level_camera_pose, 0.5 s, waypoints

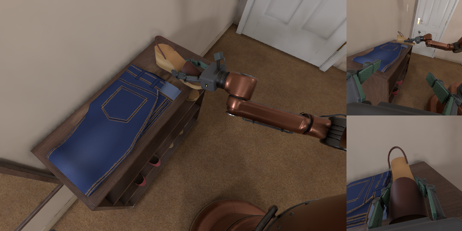R 37 557 513, -74 32 59, 62 0 79, 72. L -207 499 -81, 35 27 90, 91 11 -39, 138. Camera 1232, 0 89 46, 100 0 0
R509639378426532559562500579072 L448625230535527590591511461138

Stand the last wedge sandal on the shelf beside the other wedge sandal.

R544640344423531556559501581053
